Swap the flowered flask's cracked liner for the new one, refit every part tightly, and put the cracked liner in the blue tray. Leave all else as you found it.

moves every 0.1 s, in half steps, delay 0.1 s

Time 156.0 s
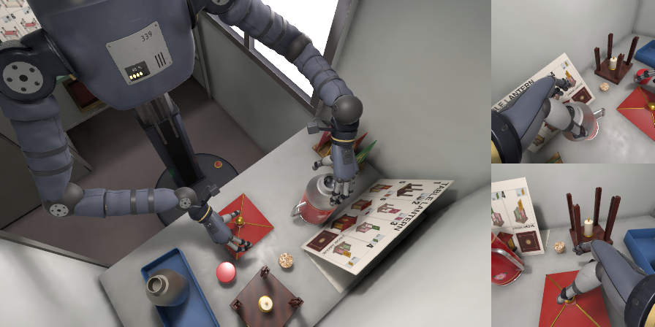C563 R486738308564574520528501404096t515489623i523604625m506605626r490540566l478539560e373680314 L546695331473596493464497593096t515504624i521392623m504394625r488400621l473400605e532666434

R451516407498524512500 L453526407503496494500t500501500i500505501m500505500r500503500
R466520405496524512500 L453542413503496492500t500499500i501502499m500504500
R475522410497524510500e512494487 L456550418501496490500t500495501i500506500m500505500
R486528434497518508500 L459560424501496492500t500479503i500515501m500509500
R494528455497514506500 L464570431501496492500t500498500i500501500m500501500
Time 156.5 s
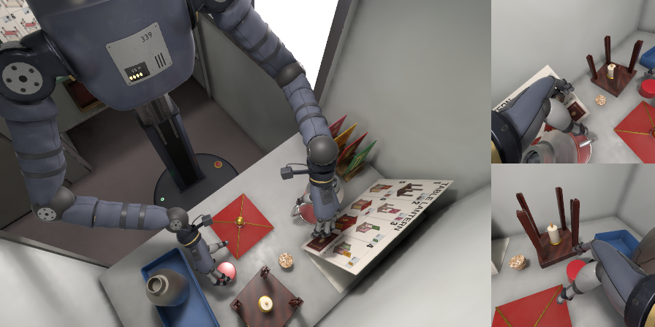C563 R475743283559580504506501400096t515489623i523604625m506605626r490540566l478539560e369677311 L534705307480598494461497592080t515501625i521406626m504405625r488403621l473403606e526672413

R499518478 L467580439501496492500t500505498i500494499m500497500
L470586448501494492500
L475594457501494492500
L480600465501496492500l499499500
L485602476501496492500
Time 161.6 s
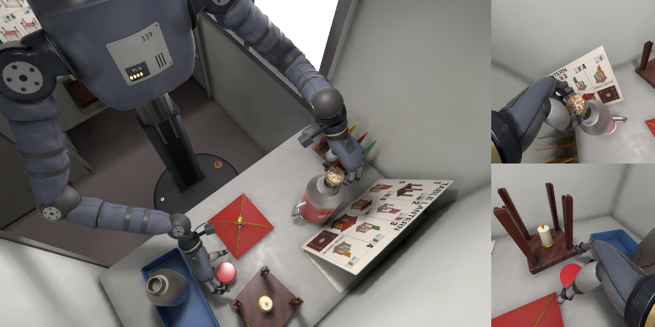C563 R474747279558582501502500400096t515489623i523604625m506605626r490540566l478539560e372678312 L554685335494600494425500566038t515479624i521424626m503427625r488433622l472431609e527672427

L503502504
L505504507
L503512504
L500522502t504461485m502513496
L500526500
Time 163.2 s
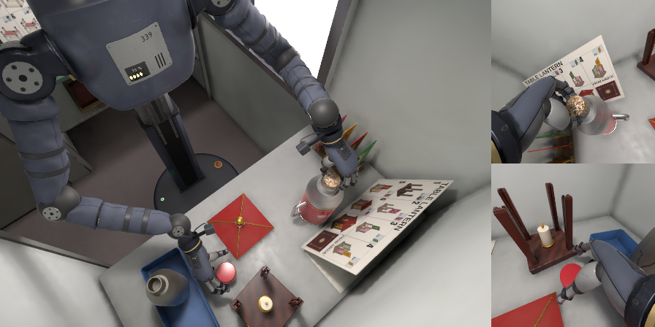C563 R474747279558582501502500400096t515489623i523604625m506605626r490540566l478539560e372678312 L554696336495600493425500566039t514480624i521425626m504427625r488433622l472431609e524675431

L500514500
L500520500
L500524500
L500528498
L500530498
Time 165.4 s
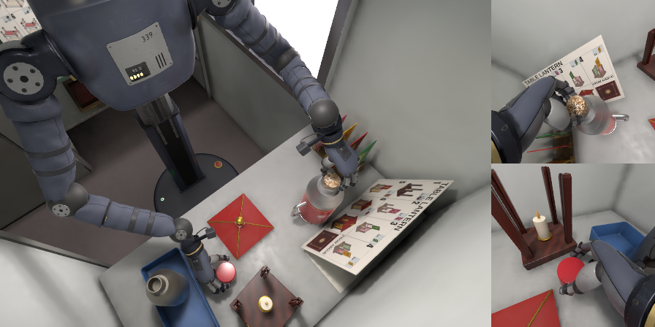C563 R474756279558582501502500400068t515505626i524585626m506589626r490540566l478539560e375680315 L554696336495600494425500566038t514479624i523425626m504427625r488433622l472431609e524675430

Rt500507499i500495500m500495500
Rt500510500m500495500
Rt500502500m500497499
Rt500509500i499494499m500493498r500501498l501500498
Rt501517499i499490498m500489497r500500497
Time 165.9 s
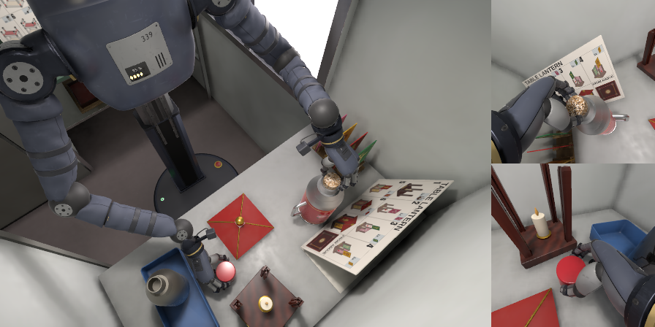C563 R474758278558582501502500400060t515507625i524581626m506582626r490540566l478539560e376680315 L554696336495600493425500566038t514479624i523425626m504427625r488433622l472431609e523675431

Rt501520499i499491499m500490498r500500497l501500497
R500496500t501522498i499490499m500489498r500500497 Lt504469490i498520495m500510497
R500472500500496500500r500500497l501500497 L500496500500498500500t501489498i499507499m500503499
R500444500500494500500r500500497 L500496500500496500500t500501500i500499500m500499500r500499500l500499500
R504418502500490500500r500500497l500500498 L498496500500496500500t500502500i500498500m500498500r500497500l500497500
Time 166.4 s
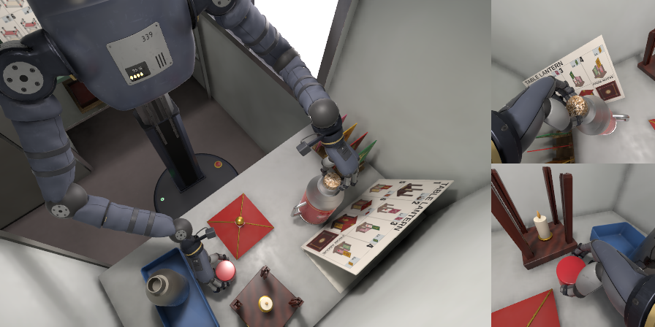C563 R474755279558582502503500400058t515507624i524579625m506580625r490540562l479539556e375680314 L555696336495600493425500566039t514480624i522425626m503427625r488433622l472431609e523675430

R509402505500488500500m500488498r500501497l500500498e472462452 L498494500500496500500t500502500i500497500m500497500r500496500l500496500
R517396510500486502500e480458451 L500478502t501503500i500496500m500496500r500495500l500495500
R524398515500486502500r500501498l500501498e491462459 L502462502500498500500t501512500i500489500m500489500r500487500l500485500
R533402522500486500500e505468464 L505460507498492502500t501518500i499482500m500481500r500478500l500479498
R541404527500486500500e516472468 L508468513494484503500t501517500i499483500m500482500r500479500l500481496
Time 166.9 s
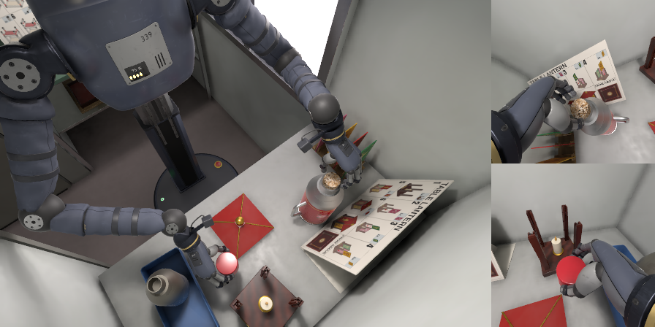C563 R478727281556582508514500401058t515507624i524579625m506580625r490541558l479540552e369670303 L555690336495600492422501563059t514490624i522415626m503417625r488421622l472417610e524674429

R548408534500486500500r500501499l500501499e530476472 L517474526488478502500i499492499m501490500r500486500
R553414539500486500500e541480477 L523478537486472502500l500496498
R559422544500486500500e551484482 L526486546485470504500
R565428547500486500500r499501499l500501499e560486486 L528490546483470504500
R570436549500486500500e570486491 L531492544484470502500
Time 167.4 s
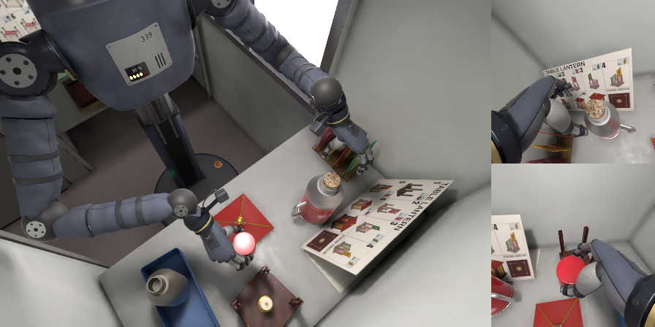C563 R491706290555582514526500403058t515507624i524579625m506580625r490542556l478541551e377664296 L559684343495598481411504545085t515504624i521404625m504403625r488403622l473405607e523675434

R574440552500486500500 L531494544484470502500
R576446552500486500500 L528496546483470504500
R578452554500486500500 L528498546485468504500
R579458558500488500500e587482513 L529500544485468504500
R581462559500488500500e589478517 L528502546484470502500
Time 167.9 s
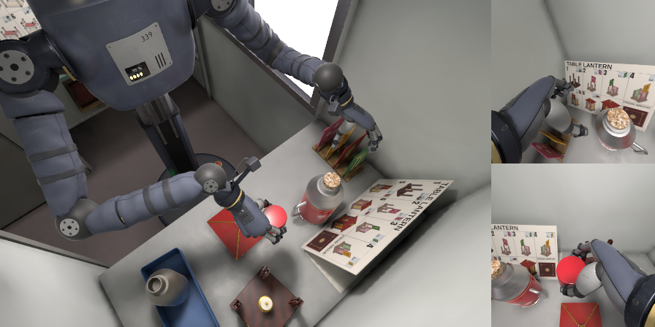C563 R513689306552582522540500408058t515507624i524579625m506580625r490542556l478542551e398661296 L569682356500593463401506513085t515504624i521403625m504403625r488403622l473405607e516678442

R583468559500486500500e586478525 L528502546484470502500
R583472561500486500500e585478531 L529504544485470504500
R583476561500488500500e584476537 L527504542485470504500
R585480561500488500500e582464535 L523508539486472502500
R583486561500486500500e581440526 L518510531488478500500
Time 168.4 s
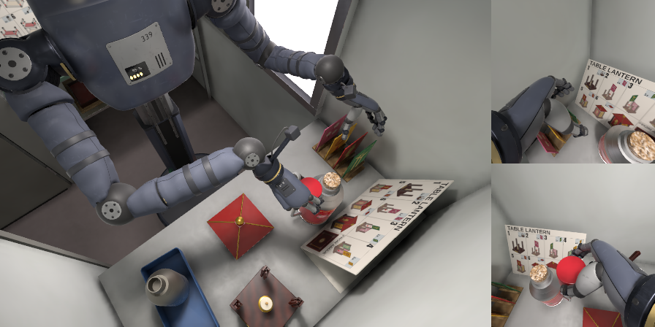C563 R536682323549583529550500414058t515507624i524579625m506580625r490542556l478542551e422655303 L577683368509587451401502484085t515504624i521403625m504403625r488403622l473405607e508682445

R578492556500488500500e577428526 L512512520492484501500
R563498544500490500500e561440526 L507506509
R545504530500494500500e543462526 L502502502
R523504513e519478512 L498500500500500500500
R504500502500498498500e508494503 L498498500
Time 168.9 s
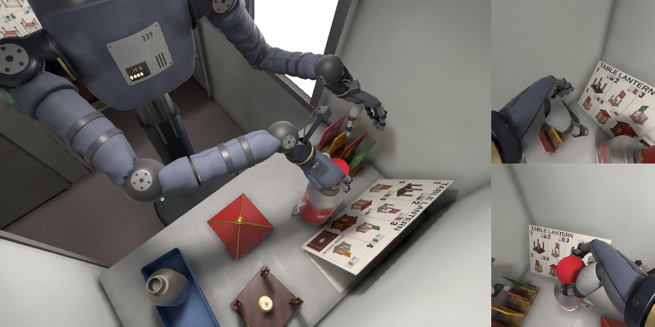C563 R554681335545583533558500419058t515507624i524579625m506580625r490542556l478542551e441640311 L580685371514584447403500475085t515504624i521403625m504403625r488403622l473405607e504684446

hold
hold
hold
L500500500
R502500500 L500500498
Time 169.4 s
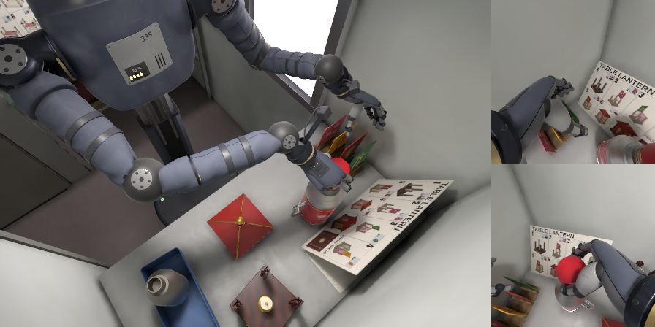C563 R554681335546583533559500419058t515507624i524579625m506580625r490542556l478542551e441640311 L580685371514584447403500475085t515504624i521403625m504403625r488403622l473405607e504684446

L501498496
hold
hold
R500500500
hold
R502500500
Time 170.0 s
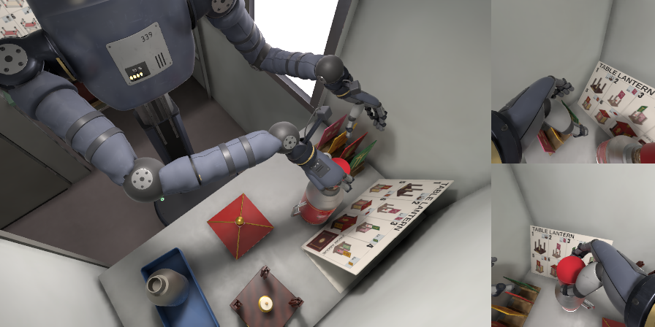C563 R554681335546583533559500419058t515507624i524579625m506580625r490542556l478542551e441640311 L580685371514584447403500475085t515504624i521403625m504403625r488403622l473405607e504684445

R504502499
R502514498
R500534500
R500546500
R500550502
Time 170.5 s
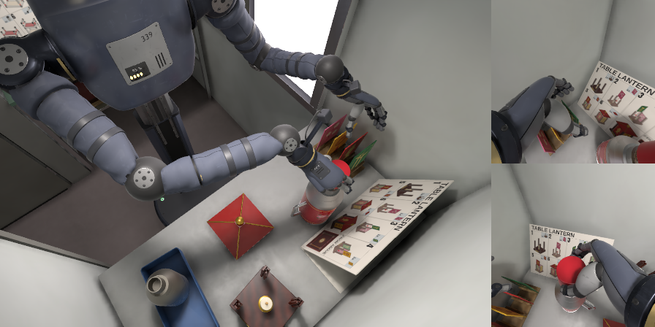C563 R555685335546583533559500419058t515507624i524579625m506580625r490542556l478542551e441641313 L580685371514584447403500475085t515504624i521403625m504403625r488403622l473405607e504684445

R500544500e500516512
R500538500e501510510
R498530500
R498528500
R498520500
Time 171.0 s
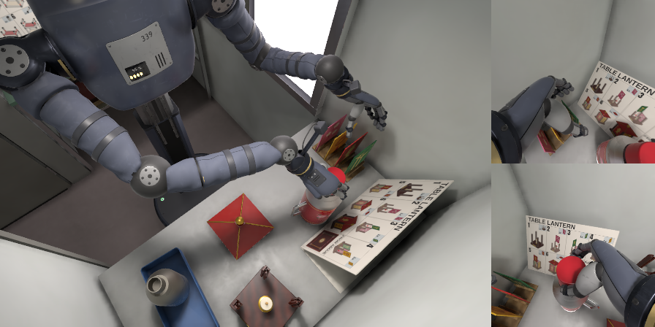C563 R555696335546583533559500419058t515507624i524579625m506580625r490542556l478542551e441646316 L580685371514584447403500475085t515504624i521403625m504403625r488403622l473405607e504683445

R500508500
hold
hold
R500500500
L500500500
hold
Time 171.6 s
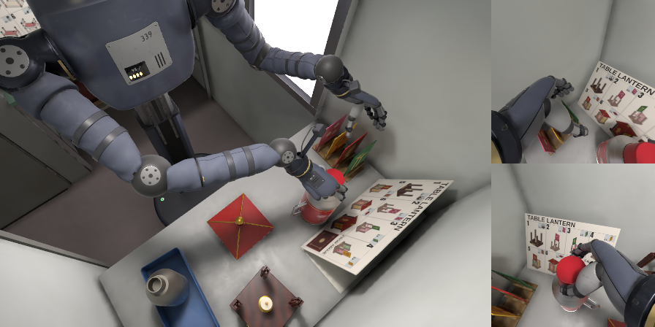C563 R555698335546582533559500419058t516507624i524579625m506580625r490542556l478542551e441647317 L580685371514584447403500475085t515504624i521403625m504403625r488403622l473405607e504684445

hold
R500500500
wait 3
Rt500520499m499489498r500501500
R500502500500498500500t500510500i500495500m500495499
R500504500t500499500i500501500m501500500r500499500
R500506498500496500500t500499500i500502500m500502500r500499500
R500500500t500498500i500503500m500503500
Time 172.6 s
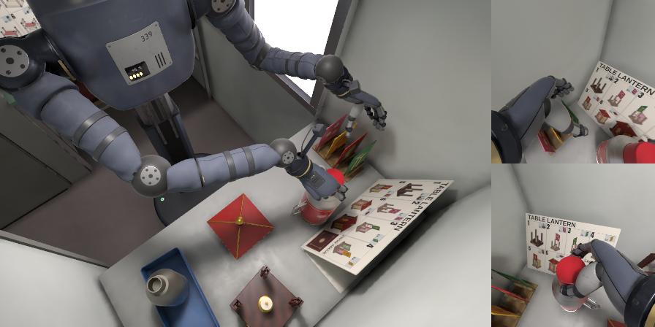C563 R555698335545583534560500420060t516506624i524579625m507581625r490543556l478542551e441647317 L580685371514584447403500475085t515504624i521403625m504403625r488403622l473405607e504684445

R500474500500498500500t500497500i500504500m500504500
R498444498t500492500i500512500m500510500r500499502l500499502
R488428482t499486499i500519500m500518500r500499506l500499503
R476426467t499490499i499513500r500499505l501498506e482464451
R461440441500502500500t500496500i500508500l501499503e465468439
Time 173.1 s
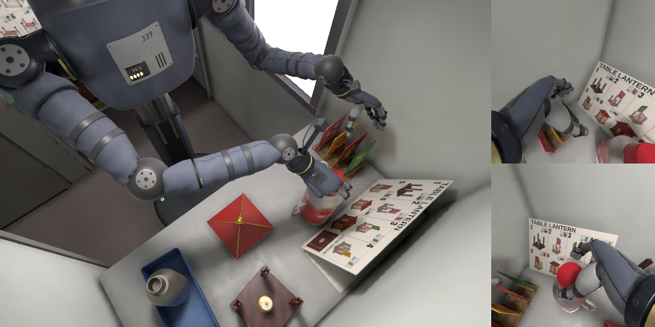C563 R554689334545583534561500421083t516496624i524594626m507593626r490541558l478541552e440644312 L580685371514584447403500475085t515504624i521403625m504403625r488403622l473405607e504684445

R450460421i500503500r500500502l501498503e448480433
R442476414500502500500r500500502l501499503e440488436
R444486416502504500500t500501500r500500502e439488444
R456496434r500500502e450496461
R469506456r500500502l500500501
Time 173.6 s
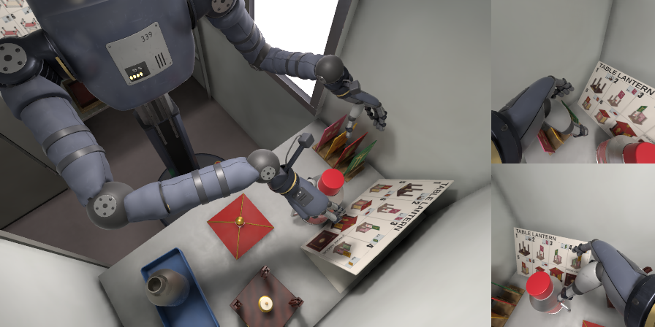C563 R541678314546582533559500419095t515492624i524602626m507601625r490540563l479539558e426638296 L580685371514584447403500475085t515504624i521403625m504403625r488403622l473405607e504683445

R485508478r500500502l500500501
hold
Rr500500501
hold
hold
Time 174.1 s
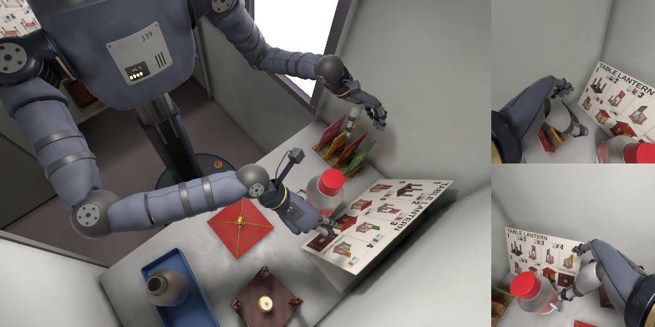C563 R537679308546582533559500419095t515492624i524602626m507601625r490540566l479539559e421638293 L580685371514584447403500475085t515504624i521403625m504403625r488403622l473405607e504683445

hold
hold
hold
hold
hold
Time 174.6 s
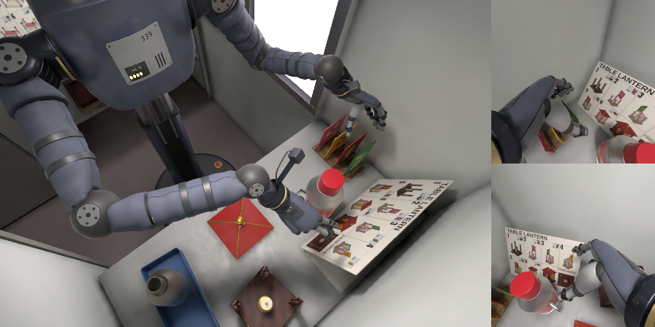C563 R536679308546582533559500419095t515492624i524602626m507601625r490540566l479539559e421638293 L580685371514584447403500475085t515504624i521403625m504403625r488403622l473405607e504683445

hold
R498500500
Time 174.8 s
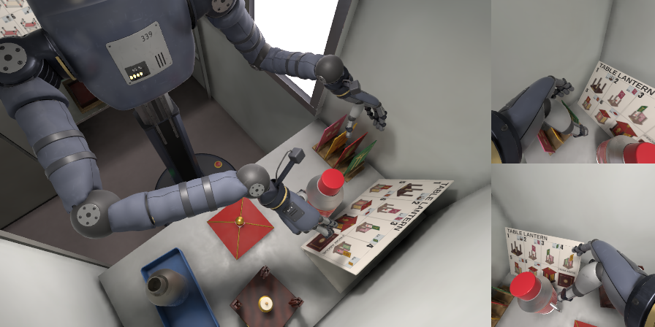C563 R537679308546582533559500419095t515492624i524602626m507601625r490540566l479539559e421638293 L580685371514584447403500475085t515504624i521403625m504403625r488403622l473405607e504683445

done
